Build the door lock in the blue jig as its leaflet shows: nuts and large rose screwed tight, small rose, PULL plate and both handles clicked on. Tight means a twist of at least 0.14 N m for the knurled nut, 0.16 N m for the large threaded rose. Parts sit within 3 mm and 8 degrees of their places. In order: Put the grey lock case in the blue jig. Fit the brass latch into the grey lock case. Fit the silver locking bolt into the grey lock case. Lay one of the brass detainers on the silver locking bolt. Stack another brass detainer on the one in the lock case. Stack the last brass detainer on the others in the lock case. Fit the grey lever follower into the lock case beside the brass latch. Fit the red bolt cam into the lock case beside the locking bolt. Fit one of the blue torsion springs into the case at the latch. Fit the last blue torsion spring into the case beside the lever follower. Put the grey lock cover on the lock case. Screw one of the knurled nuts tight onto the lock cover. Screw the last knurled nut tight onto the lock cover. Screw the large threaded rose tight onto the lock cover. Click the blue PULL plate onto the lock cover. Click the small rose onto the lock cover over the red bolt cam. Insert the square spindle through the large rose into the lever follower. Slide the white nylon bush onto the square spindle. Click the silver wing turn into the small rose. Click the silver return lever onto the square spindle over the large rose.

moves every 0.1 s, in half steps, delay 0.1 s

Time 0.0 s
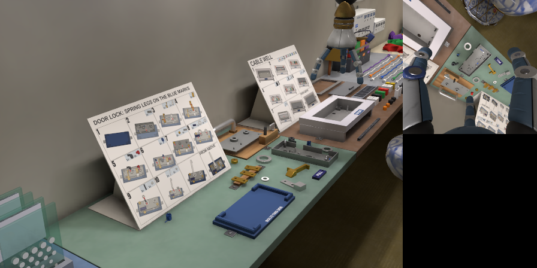C521 R606582594500600500455500411142t500418647i571541647m429541647e677500561

hold
R500494500
R500480500e500482500
R500468500e500464500
R500464500e498460501
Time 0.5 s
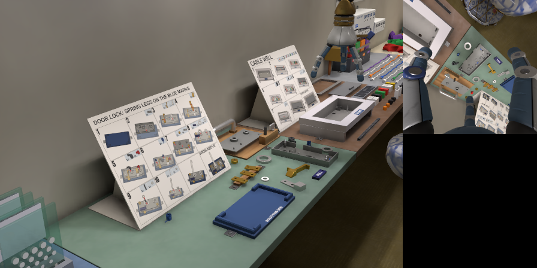C521 R606577594500600500455500411142t500418647i571541647m429541647e677496561

R500474500e500472500
R500488500e500486500
hold
hold
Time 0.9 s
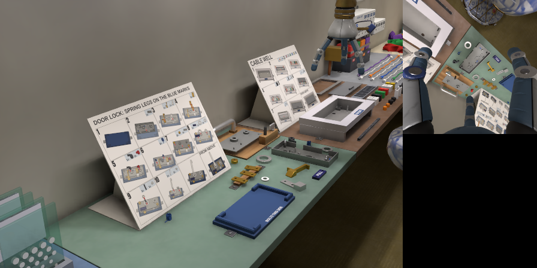C521 R606574594500600500455500411142t500418647i571541647m429541647e677492561

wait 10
R497502499
R480516493500502500500
R461532482500506500500
R441550475500510500500
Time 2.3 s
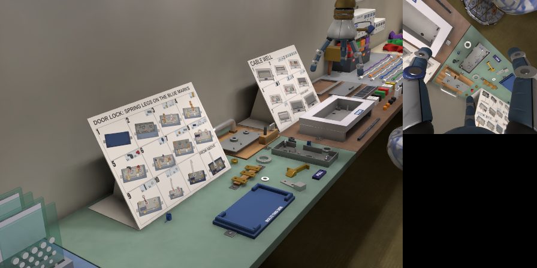C521 R601578592500600500453500412142t500418647i571541647m429541647e673492562

R429564470500512500500
R430574472501510502500
R441578475501508502500
R452578478499508503500
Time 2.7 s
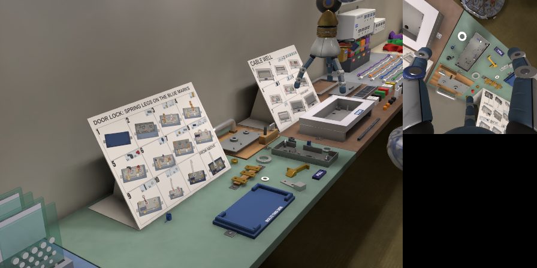C521 R589591587501600500447501415142t500418647i571541647m429541647e657496566

R458578482499506503500
R468576488501504502500
R476576490501504502500
R486576494
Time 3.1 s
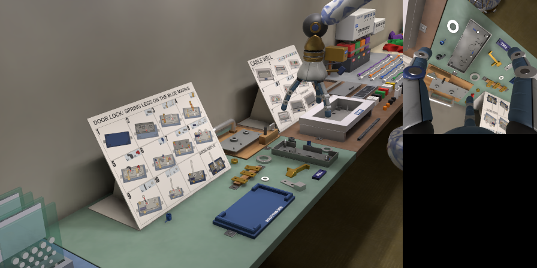C521 R580610582501600500443501418142t500418647i571541647m429541647e645502568

R489572497499502503500
R495566498
R497562499
R500556500
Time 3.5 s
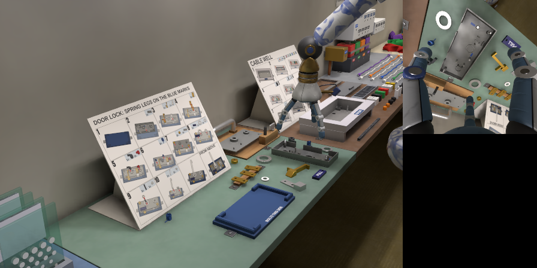C521 R578623582501600500443500418142t500418647i571541647m429541647e636507570

R500548500
R500528500
hold
hold
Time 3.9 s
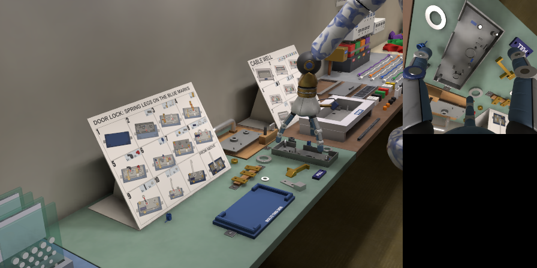C521 R578632582500600500443500418142t500418647i571541647m429541647e632510571

hold
R499516503
R500534504502502499500
R500538504
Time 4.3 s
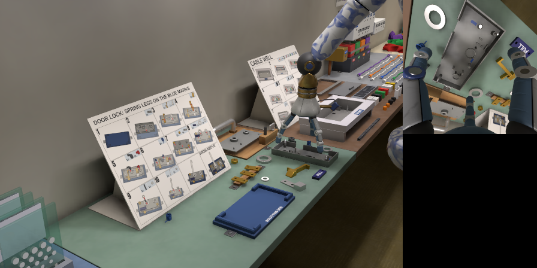C521 R578635582500600500442500418142t500418647i571541647m429541647e630512571

R499534503
R501530502
R500526500
R500516500
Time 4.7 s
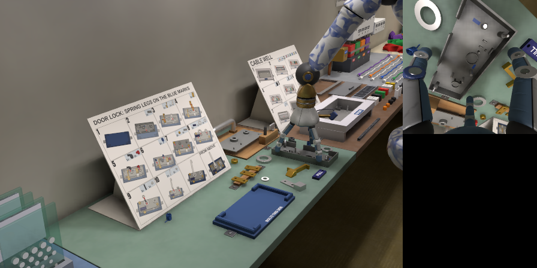C521 R578641583501600500442501419142t500418647i571541647m429541647e626515572

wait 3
Rt500505500i496498500m504498500
hold
Rt500504500i496498500m504498500
Rt500503500i497498500m503498500
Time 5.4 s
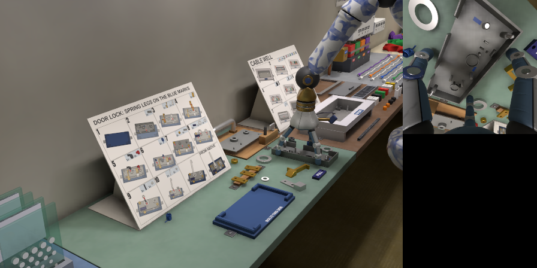C521 R578643583500600500442501419137t500423647i566538647m434538647e626516572

Rt500503500i496498500m504498500
Rt500503500i497498500m503498500
Rt500503500i497498500m503498500
Rt500503500i497498500m503498500
Rt500503500i497498500m503498500
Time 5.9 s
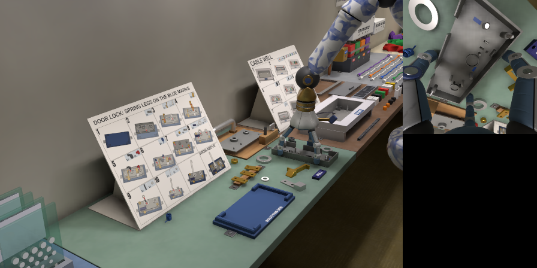C521 R578643583500600500442501419126t500428647i561535647m439535647e626516572

Rt500503500i497498500m503498500
Rt500503500i497498500m503498500
Rt500498500i497498500m503498500
Ri497498500m499501500
Ri497498500
Ri497498500
Ri497497500
Ri496497500m499500500
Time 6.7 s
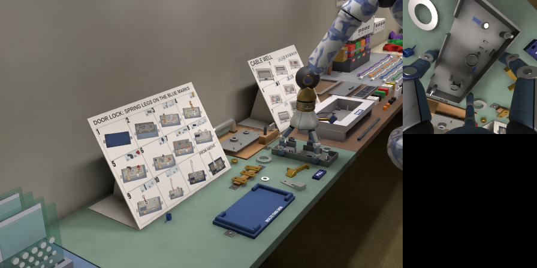C521 R578643583500600500442501419121t500428647i556533647m441535647e626516572

Rt500503500i500499500
Rt500513501i489493501m512493501
Rt500522501i477486500m524486501
Rt500527501i468481497m531482499
Rt500527500i475480497m523483499
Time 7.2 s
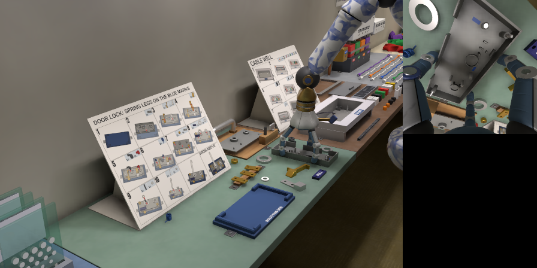C521 R578643583500600500442501419106t500431647i546531647m452532648e626516572

Rt500533498i481478495m517481497
Rt500531499i487477496m511480497
Ri488476496m510479497
Ri489475495m509479497
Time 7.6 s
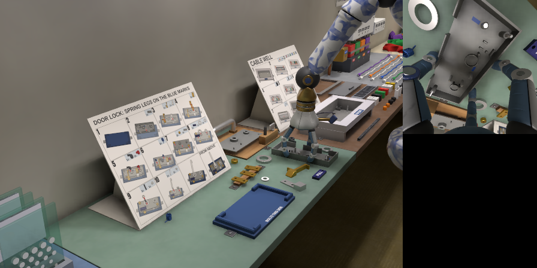C521 R578643583500600500442500419097t500431646i539530647m459530648e626516572

Ri490475496m508479498
R500486500
R500462500i492475496m506479498
R502446499
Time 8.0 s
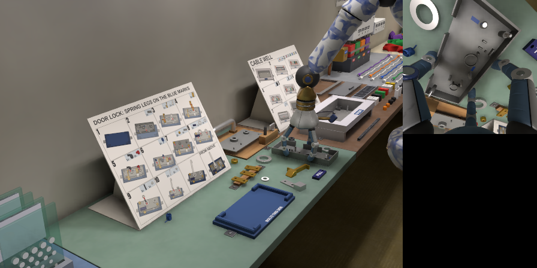C521 R578639583500600500442500419098t500429646i539529647m458529648e628514572

R502444499i494475496m505479498
R500458500i494475496m504479498
R500480500i495474496m503479498
hold
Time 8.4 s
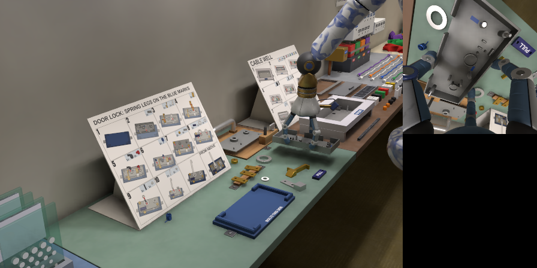C521 R578631583500600500442500419098t500428645i539528647m458528648e633510571

Ri495475496m502478497
hold
B501504500
B505515500
B511529500
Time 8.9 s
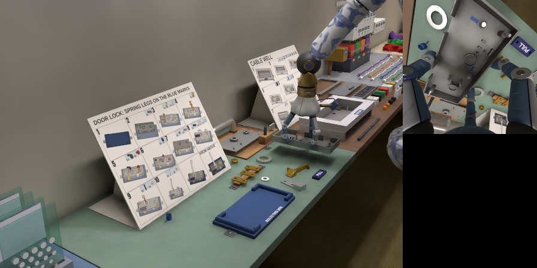C521 R577631581500600500442500419098t500428645i539527647m457528648e631510569

B516541500
B518548500
B519548500
B517545500
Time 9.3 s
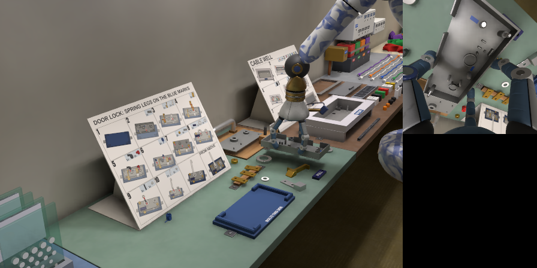C521 R561631566500600500442500419098t500428645i539528647m457528648e615510555

B513535500
B508522500
hold
hold
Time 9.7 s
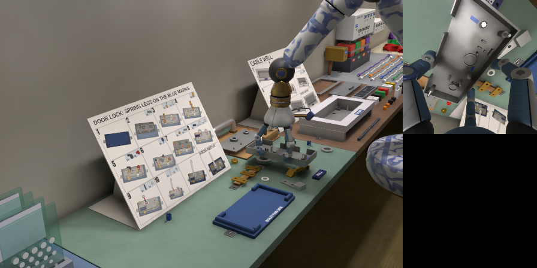C521 R553632559501600500442501419098t500428645i539528647m457528648e607510547

hold
Rt500535501m502479498
hold
hold
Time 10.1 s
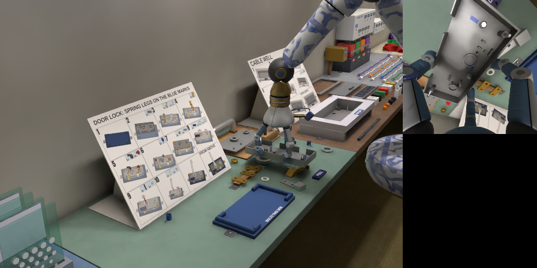C521 R553631559500600500442500419098t500428645i539528647m457528648e607510547

hold
hold
R497488477500516500500
R490480448500536500500
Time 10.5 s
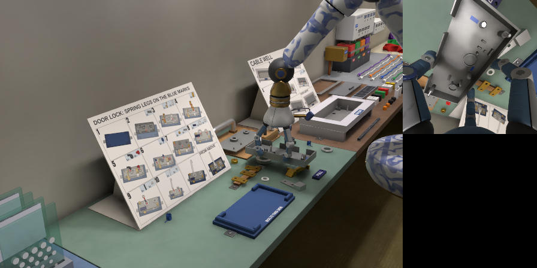C521 R553631557500600500438500422098t500428645i539528647m457528648e608509546

R482484416500558500500
R475492391500578500500
R473496378500586500500
R476496375500588500500
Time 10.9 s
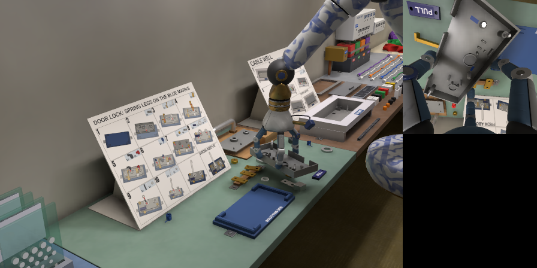C521 R548629532500600500404500472098t500428645i539528647m457527648e606510532

R476496375500588500500
R475498377500588500500
R476498379500588500500
R478498387498582501500
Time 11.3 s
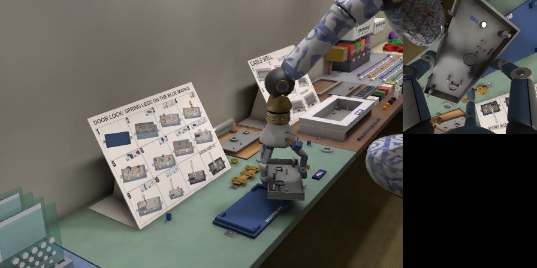C521 R542629505501600500407501537098t500428645i539527647m457527648e605514514

R482508416498560501500
R489518449498536501500t500536500
R496514480500516500500
R500504496500506500500
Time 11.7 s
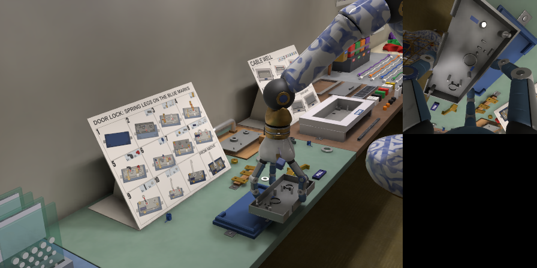C521 R541632495501600500419501559098t500428645i539528647m457527648e603519505

hold
hold
hold
R479500511498498501500
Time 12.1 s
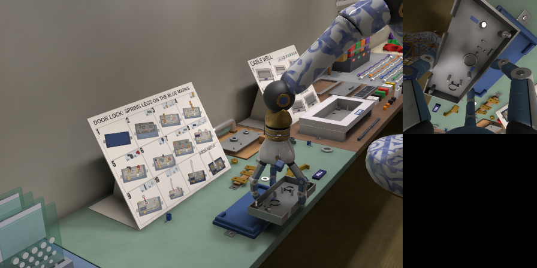C521 R541632496501600500419501559098t500428645i539528647m457527648e603519505

R459502525
R446504531
R446506531
R453510527
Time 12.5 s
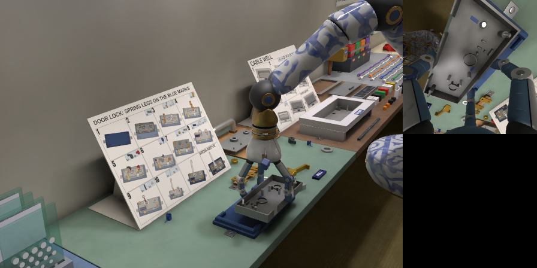C521 R529633502501600499419501558098t500428645i539528647m457527648e596524508

R461512521
R479510511e486520499
R493508504
R500508500
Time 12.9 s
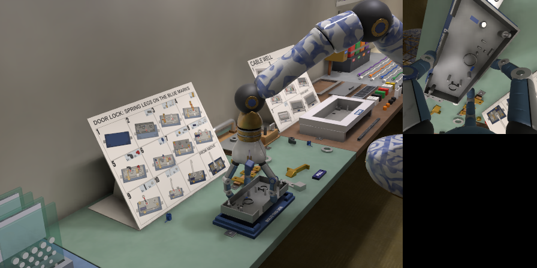C521 R525636504501600499419501559098t500428645i539528647m457527648e593529509

R500508500
R502510499
R503512501
R501512502
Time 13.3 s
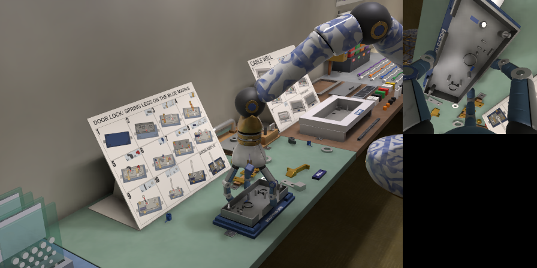C521 R525639504500600499419500558098t500428645i539528647m457527648e592531509

R501512502
R500506500
R500500500
hold
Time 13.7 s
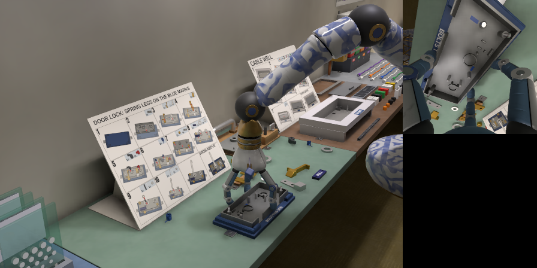C521 R525641504500600499419501558101t500425645i539529647m457529648e591532509

hold
R500500500t500519502i496489499m502492499
Rt500499500i500500501m500500501
Ri501500500m499500500
Rt500499500i502500500m498500500
Rt500499500i503500500m497500500
Rt500498500i504501500m497501500
Rt500497500i514504499m488504499
Rt500496501i524509498m481508498
Rt500492501i523509499m481508499
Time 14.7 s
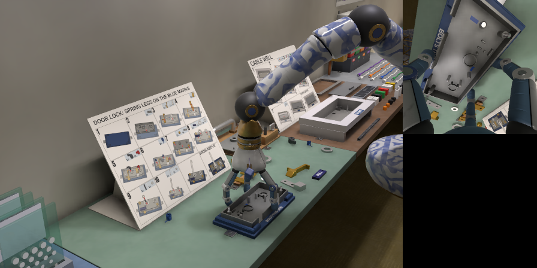C521 R525641504500600499419501558121t500421645i553533647m445533647e591532509

Rt500497502i517507499m485507499
Rt500497501i508503500
Rt500500501
Rt500503500
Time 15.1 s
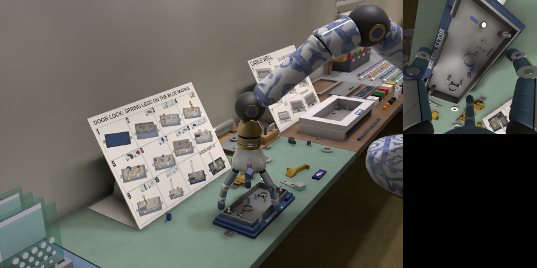C521 R525641504500600499419501558142t500416647i569540646m430540646e591532509

hold
hold
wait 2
R501470502t500506500i495497500m505497500
R507442508t500511500i490494500m510494500
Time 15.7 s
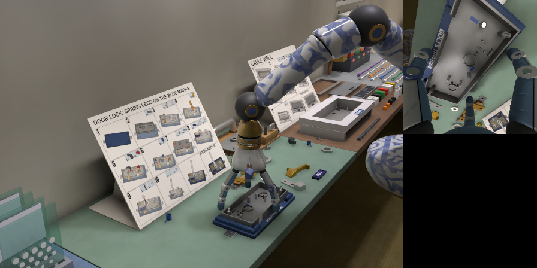C521 R525640504500600499419501558142t500420646i569540646m430540646e592530509

R530440534502506499500t500511500i490494500m511494500
R552454563504510498500t500509500i490494500m510494500
R571476585505514497500t500506500i490494500m510494500
R579496596507516496500t500505500i490494500m510494500
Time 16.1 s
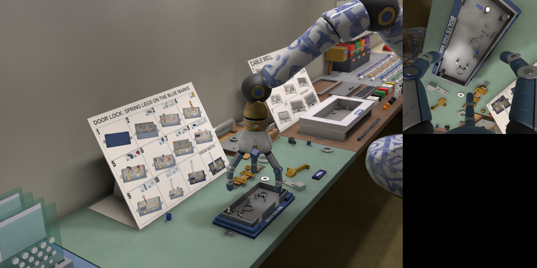C521 R534629516500600501423499564112t500435647i555532647m445531647e600518514

R582506601510516497500t500505500i490494500m510494500
R581508600510516497500t500507500i490494500m510494500
R583506599509516495500t500508500i490494500m511494500
R584506600509516495500t500509500i490494500m511494500
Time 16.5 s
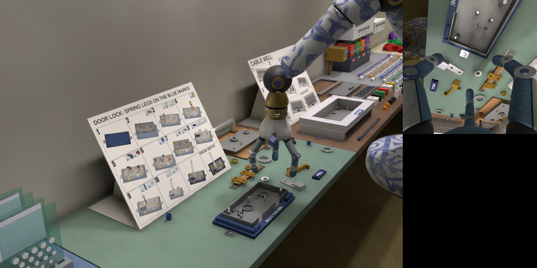C521 R552630538502600507431497572087t500443647i542524647m458524647e607511520

R582506601508516498500t500509500i490494500m511494500
R575508593508514498500t500509500i490494500m511494500
R559516571508512498500t500509500i489494500m511494500
R536524542t500512500i489494500m511494500
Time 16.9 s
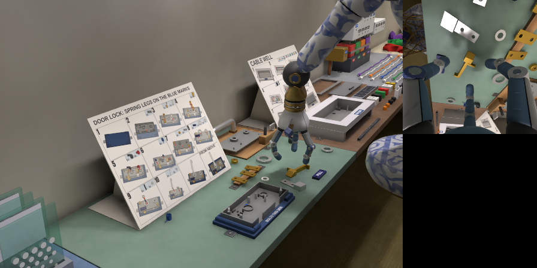C521 R566632556504599511438494578064t500453647i532518647m469518647e610507527

R517516518t500512500i489494500m511494500
R504506507502502499500t500512500i489494500m510494500
Rt500513500i495497500m505497500
Rt500513500i495497500m504498500
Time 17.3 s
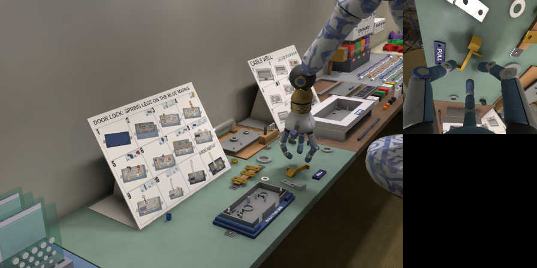C521 R569634560504599513440493580033t500470647i519511647m482511647e609508528

Rt500510500i499499500m501499500
Rt500505498i490494496m509495496
Rt500502500i499499500m501499500
Rt500505499i495497498m505497498
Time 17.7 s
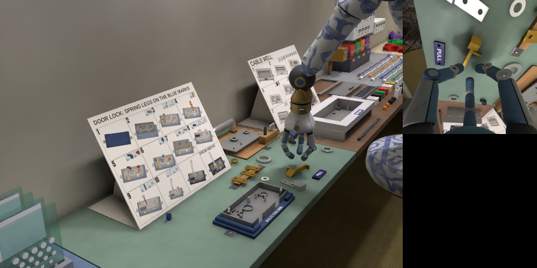C521 R569634560504599513440492580019t500479646i513508645m487508645e609508527

Rt500511496i490494494m511494494
Rt500501500i501501500m499501500
Ri506504503m494503503
Ri508505504
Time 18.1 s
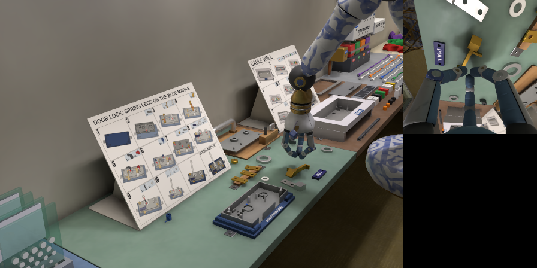C521 R569634560504599513440492580009t500485645i510506644m491506644e609508527

Rt500498501
R502502499
R504514498
R504528495
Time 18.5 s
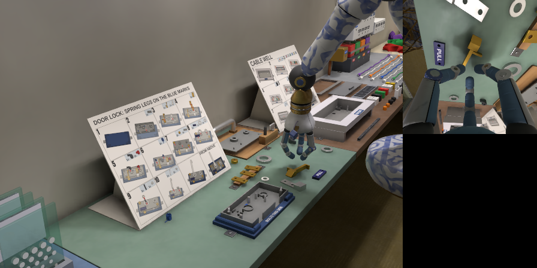C521 R570636559505599513440493580021t500481646i516509646m484509647e608508527

R503532496
R502530499
R500526500
R500524500
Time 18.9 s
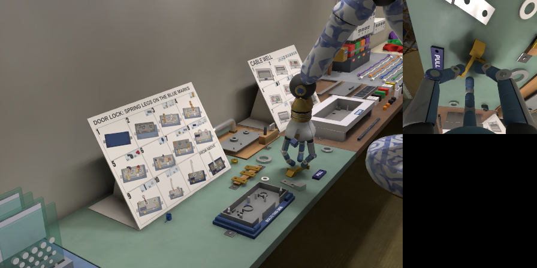C521 R570642559505599513440493580021t500481646i516509646m484509647e604512528

R500514500
hold
hold
R500500500t500502500i498499500m503499500
